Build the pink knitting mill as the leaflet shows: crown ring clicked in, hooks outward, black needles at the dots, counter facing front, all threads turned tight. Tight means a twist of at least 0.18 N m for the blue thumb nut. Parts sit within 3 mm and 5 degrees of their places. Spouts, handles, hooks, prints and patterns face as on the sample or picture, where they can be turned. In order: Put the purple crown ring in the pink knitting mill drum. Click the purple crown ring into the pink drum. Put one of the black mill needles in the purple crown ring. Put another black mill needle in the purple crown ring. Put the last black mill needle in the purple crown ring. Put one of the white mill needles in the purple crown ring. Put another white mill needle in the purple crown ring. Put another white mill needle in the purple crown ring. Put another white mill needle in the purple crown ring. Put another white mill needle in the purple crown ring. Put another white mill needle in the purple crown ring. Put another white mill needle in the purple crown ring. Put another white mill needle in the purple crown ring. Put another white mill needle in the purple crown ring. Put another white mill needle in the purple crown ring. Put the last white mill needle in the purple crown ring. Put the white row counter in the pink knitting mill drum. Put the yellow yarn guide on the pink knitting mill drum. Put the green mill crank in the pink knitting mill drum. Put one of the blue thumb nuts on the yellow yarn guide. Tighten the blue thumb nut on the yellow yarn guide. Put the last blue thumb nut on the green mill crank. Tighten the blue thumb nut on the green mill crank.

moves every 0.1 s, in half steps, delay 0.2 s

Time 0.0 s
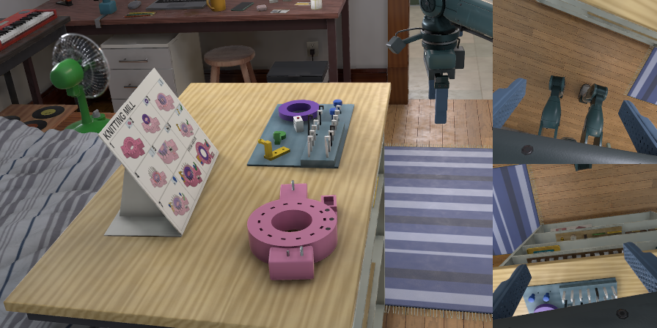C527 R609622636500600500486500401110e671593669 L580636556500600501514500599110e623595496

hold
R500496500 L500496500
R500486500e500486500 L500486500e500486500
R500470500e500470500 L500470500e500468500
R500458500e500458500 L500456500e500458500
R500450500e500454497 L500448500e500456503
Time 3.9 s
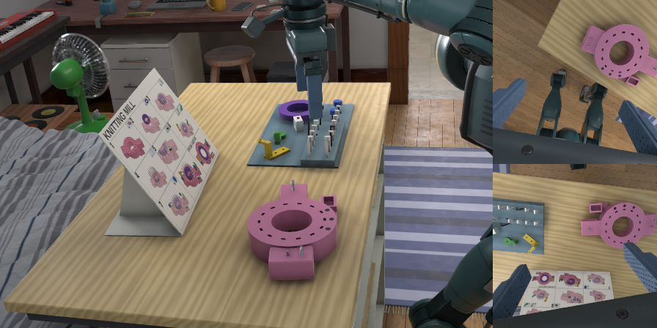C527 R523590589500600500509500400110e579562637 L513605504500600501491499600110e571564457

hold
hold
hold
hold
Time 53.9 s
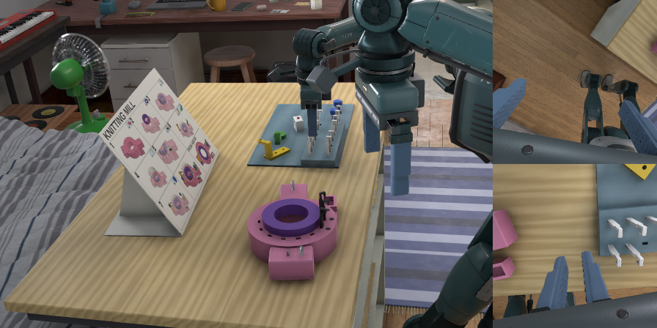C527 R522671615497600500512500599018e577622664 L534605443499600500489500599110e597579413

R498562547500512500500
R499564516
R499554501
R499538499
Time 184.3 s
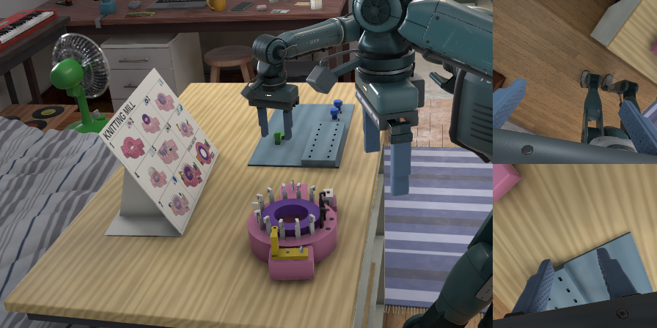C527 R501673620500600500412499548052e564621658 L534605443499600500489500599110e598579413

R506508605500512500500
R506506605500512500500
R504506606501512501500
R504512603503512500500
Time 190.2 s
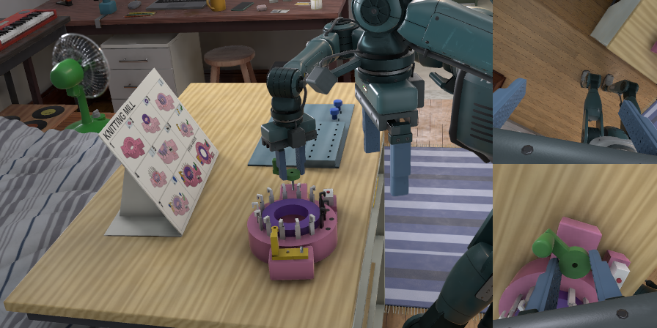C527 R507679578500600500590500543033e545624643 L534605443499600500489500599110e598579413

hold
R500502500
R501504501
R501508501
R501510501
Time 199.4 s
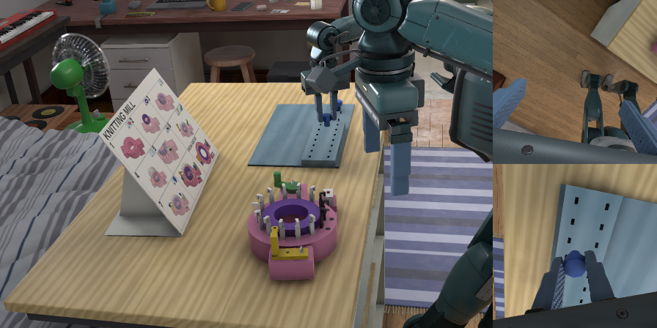C527 R533675638500600501403500477025e601617669 L534605443499600500489500599110e598578413

R479490395499446499500
R479490395499446499500
R477490394500446500500e399506466
R480490393499446501500e400498456
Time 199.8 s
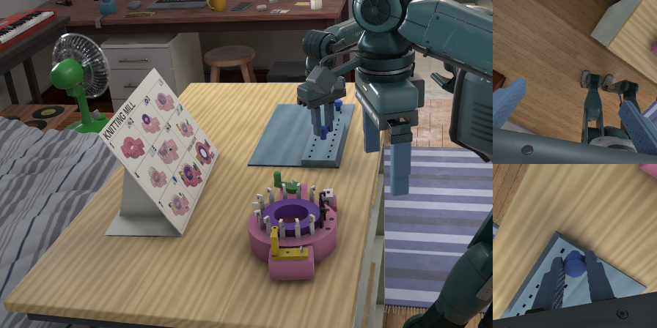C527 R527673612500600501423501436025e578620665 L534605443499600500489500599110e598578413

R480490393500446500500
R479490395500448500500
R477490394500446500500
R477490394497446500500
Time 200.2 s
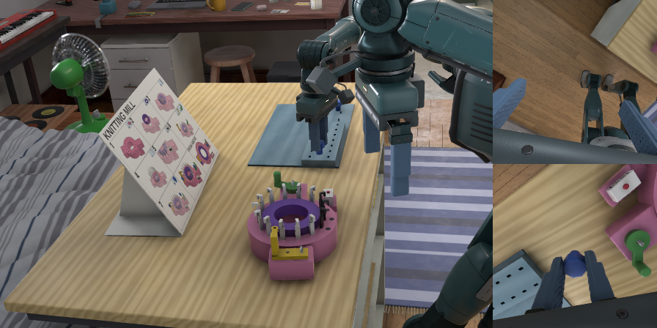C527 R524671592500600501450501413025e561620657 L534605443499600500489500599110e598579413

R479490395497448500500
R479490395500448500500
R479490392500446500500
R479490392499446501500e445486405
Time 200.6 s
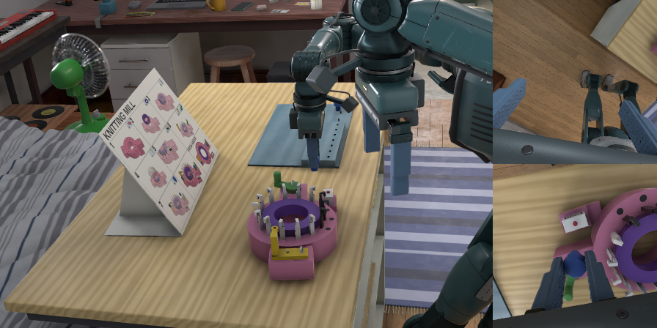C527 R518668566500600500493500400025e538621635 L534605443499600500489500599110e598579413

R479490395499446501500e457488405
R479490395499446501500e463492400
R479492395499448501500
R479500395499448501500
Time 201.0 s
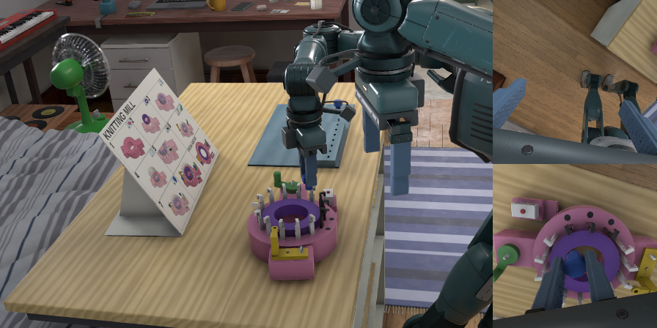C527 R514666543500600501534501406025e528619613 L534605443499600500489500599110e598579413

R478512399500448500500
R480536418500458500500
R486556441499470501500
R490552472499484501500
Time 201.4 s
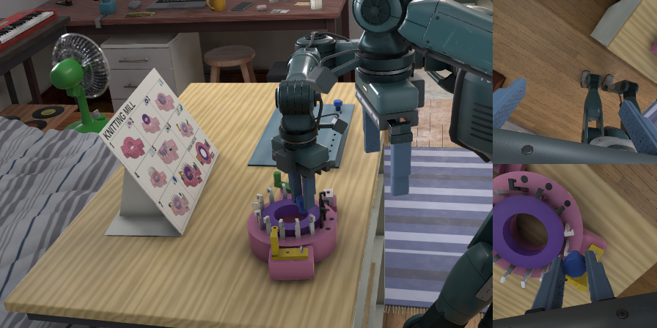C527 R510666523500600501564501423025e525618596 L534605443499600500489500599110e598578413

R495536493
R497518500
hold
hold
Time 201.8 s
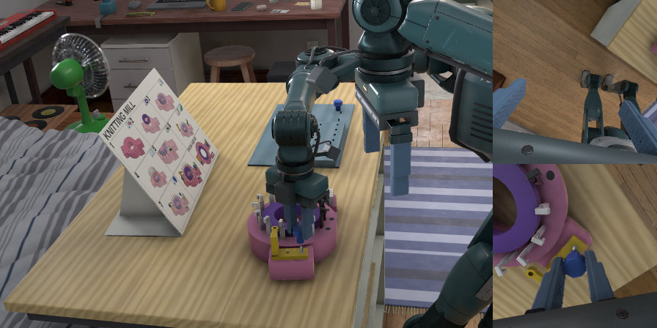C527 R507676515499600501574501433025e525623588 L534605443499600500489500599110e598578413

hold
R501502501
R501504501
R501508501
R501510501
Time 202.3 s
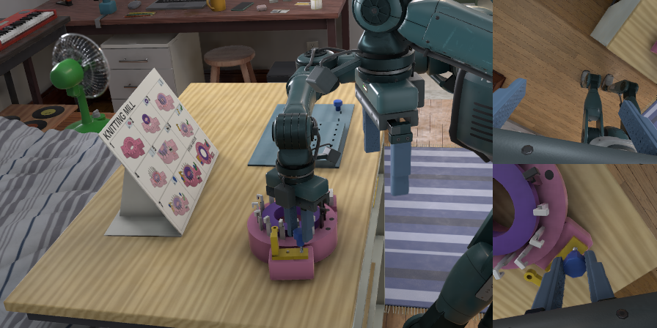C527 R508677515499600501574501433025e525623588 L534605443499600500489500599110e598579413

R500512500
R500512500
R500512500
R500510500
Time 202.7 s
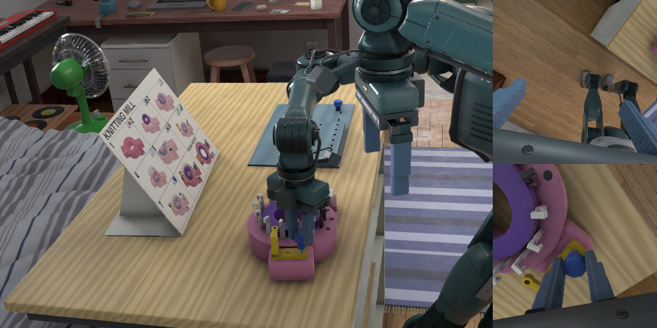C527 R508680515499600501574501433025e525624588 L534605443499600500489500599110e598579413

hold
hold
hold
hold
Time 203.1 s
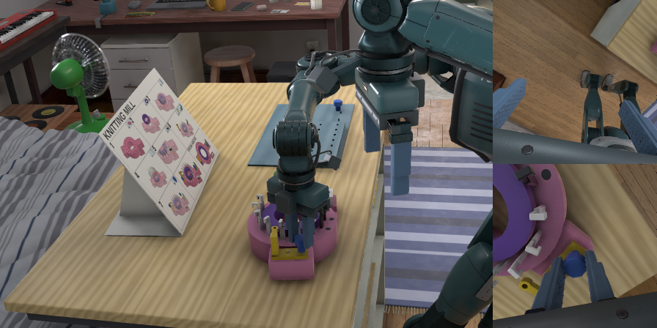C527 R508681515500600500574500433025e525625588 L534605443499600500489500599110e598578413

R500504500500546500500
R500504500500592500500
R499504501500610500500
R499504501500610500500
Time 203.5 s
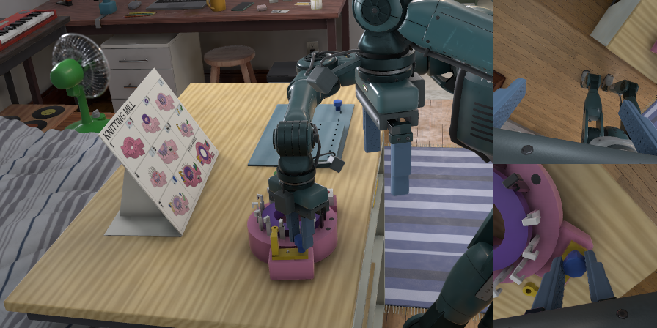C527 R508681515500600500557500418024e525625588 L534605443499600500489500599110e598579413

R499504501500614500500
R499504501500614500500
R499504501500612500500
R499504501500608500500
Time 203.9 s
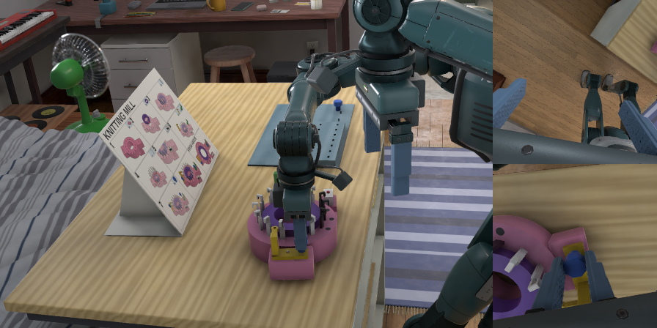C527 R508681515500600500479500402024e525626588 L534605443499600500489500599110e598579413

R500504503500584500500
R500504503500556500500
R500504503500540500500
R500504503500538500500
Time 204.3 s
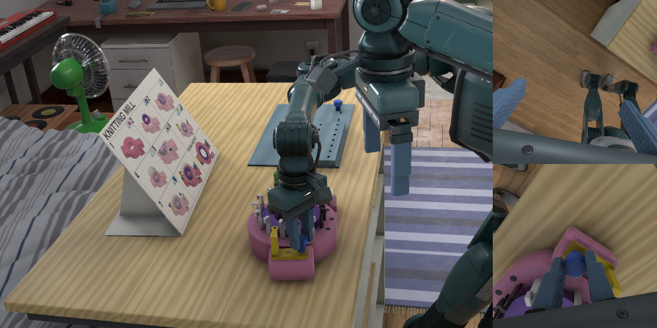C527 R508681515499600500423500436024e525627588 L534605443499600500489500599110e598579413

R500504503500538500500
R500504503500542500500
R500504503500568500500
R500504503500596500500
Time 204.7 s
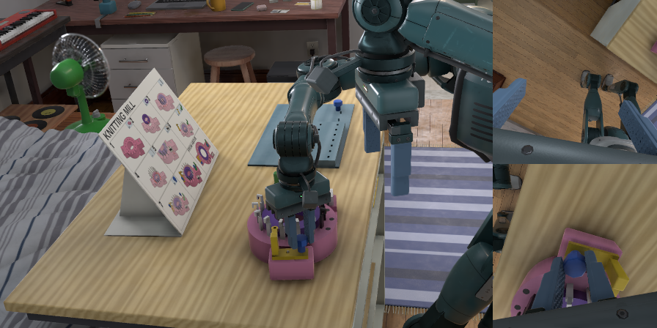C527 R508681515499600500408500460024e526628588 L534605443499600500489500599110e598579413

R500504503500610500500
R500504503500612500500
R500504503500612500500
R502504504500612500500e501516499
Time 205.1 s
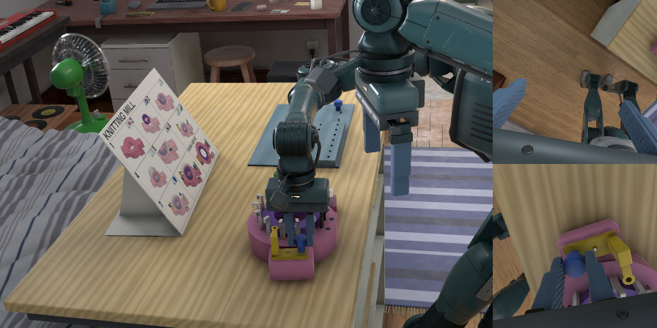C527 R508681515499600500404499528024e526629588 L534605443499600500489500599110e598579413

R502504504500612500500
R502504504500612500500
R503504503500614500500
R501504501500612500500
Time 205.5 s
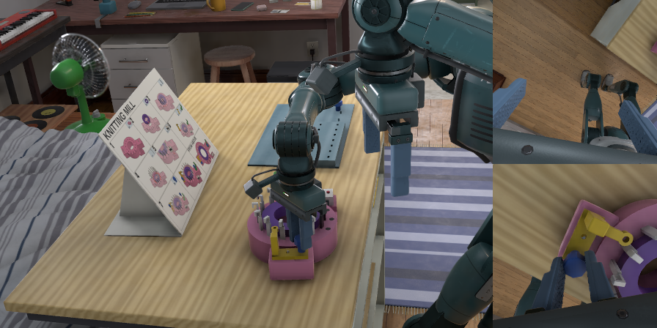C527 R507681515499600500456499590025e526631588 L534605443499600500489500599110e598579413

R501504501500612500500
R501504501500612500500
R501504501499610501500e504520501
R501504501499612501500
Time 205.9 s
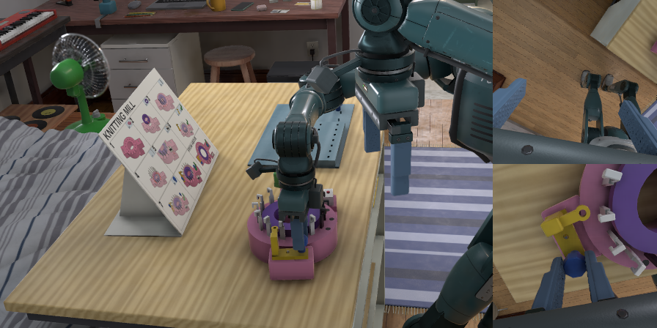C527 R507681515499600501536500593025e526633587 L534605443499600500489500599110e598579413

R501504501499612501500
R501504501499604501500
R501504501499568501500
hold
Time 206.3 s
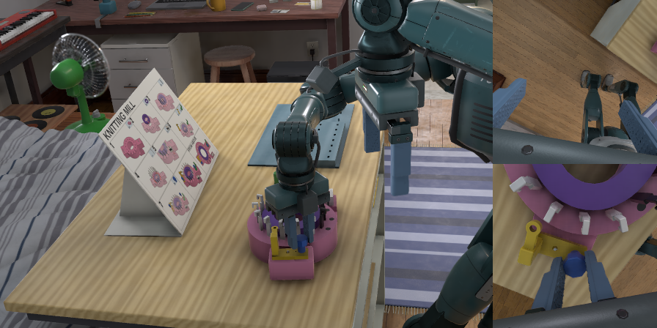C527 R508681515500600501596500529024e527638586 L534605443499600500489500599110e598579413

hold
hold
R500500500500500500500
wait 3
R500502500500454500510
R500504500500408500500
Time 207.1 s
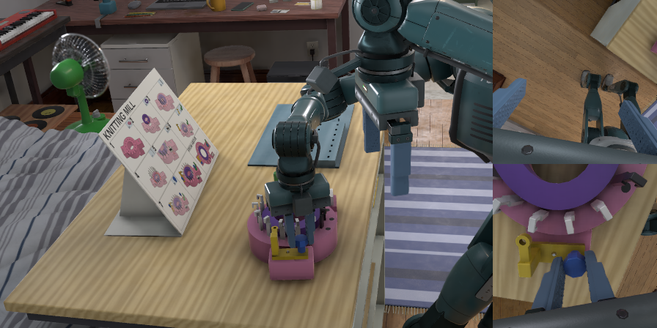C527 R508681515500600500598500519024e527638586 L534605443499600500489500599110e598579413

R500502500500390500500
R500500500500390500500
R500500500500388500500
R500500500500386500500
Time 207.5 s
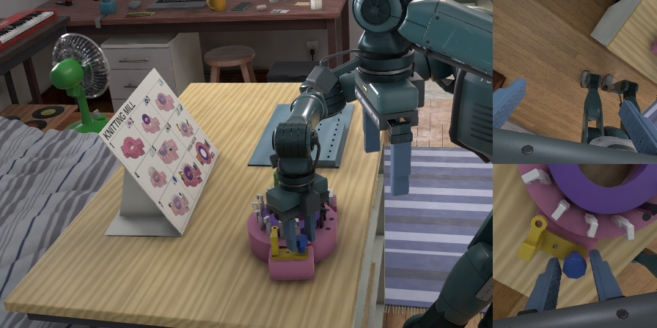C527 R508682515500600501574500567034e527636587 L534605443499600500489500599110e598579413

R500500500500388500500
R500500500500390500500
R500500500500388500500
R500500500500390500500
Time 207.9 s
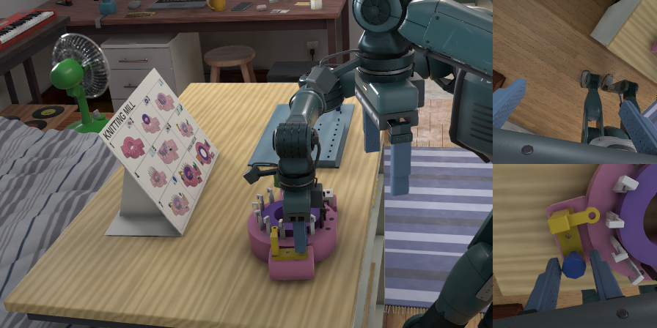C527 R508682515500600501489499599034e526632588 L534605443499600500489500599110e598579413

R500500500500388500500
R500500500500388500500
R500500500500388500500
R500500500500388500500
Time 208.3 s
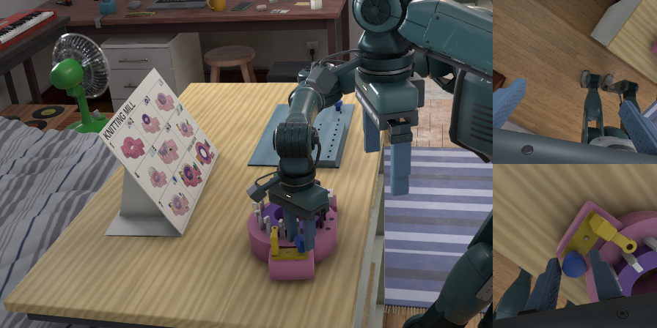C527 R508682515499600500419499559034e526630588 L534605443499600500489500599110e598579413

R500500500500390500500
R500500500500390500500
R500500500501388499500
R500500500501388499500
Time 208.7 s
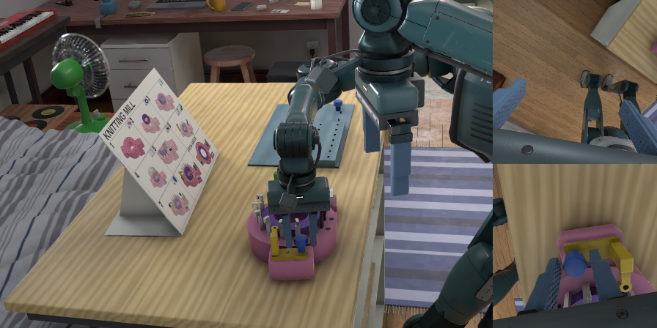C527 R508682515499600500400499491034e526629588 L534605443499600500489500599110e598579413

R500500500500388500500
R500500500500388500500
R500500500500388500500
R500500500500388500500
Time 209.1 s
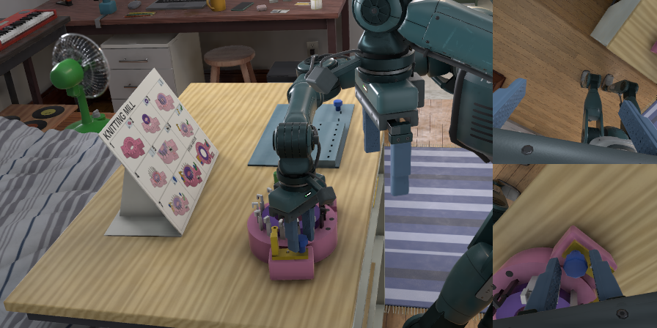C527 R508682515500600500440500420034e525627588 L534605443499600500489500599110e598579413

R500500500500386500500
R500500500500388500500
R500500500500388500500
R500500500500396500500
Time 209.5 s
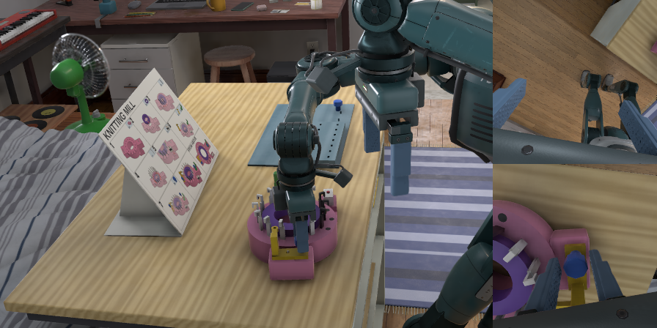C527 R508682515499600500519500402034e525626588 L534605443499600500489500599110e598579413

R500500500501432501500
hold
hold
hold
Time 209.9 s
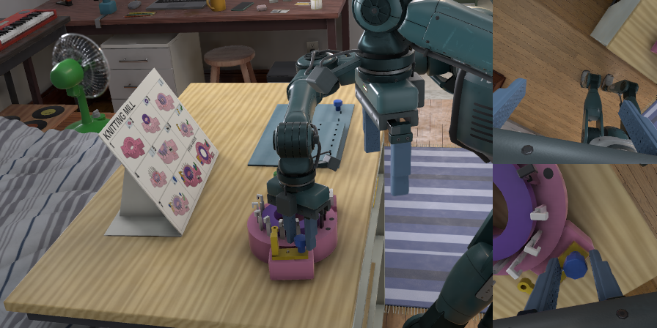C527 R508682515499600500578501437034e525625588 L534605443499600500489500599110e598579413

R500500500500500500486
hold
hold
hold
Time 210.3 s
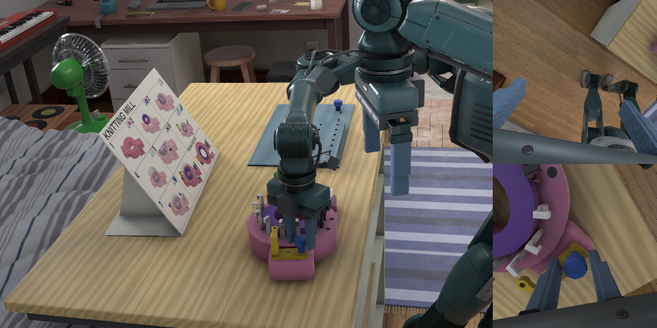C527 R508682515499600500579501438028e525624588 L534605443499600500489500599110e598579413

hold
R500500500500500500493
R500500500500500500504
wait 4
R500500500499546499500
R500500500499592499500
R500500500499610499500
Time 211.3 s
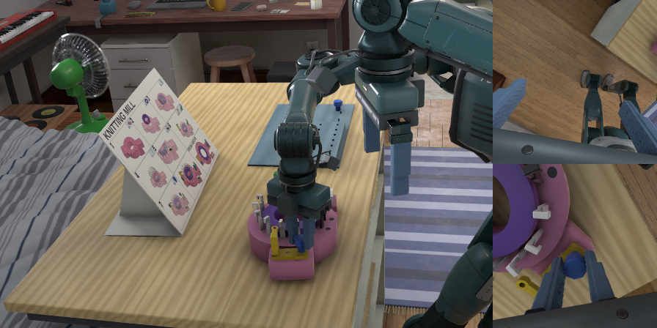C527 R508682515499600501570501428025e525625588 L534605443499600500489500599110e598579413

R499500501499606499500
R499500501499580499500
R499500501499552501500
R499500501499542501500
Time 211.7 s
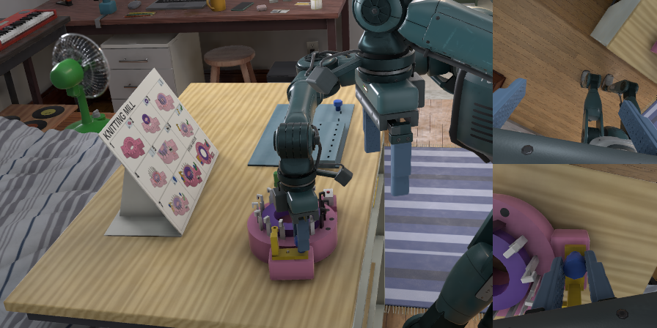C527 R508682515499600501505501400025e525625588 L534605443499600500489500599110e598579413

R499500501499538499500
R499500501499536501500
R499500501499542501500
R499500501499568501500e502512507
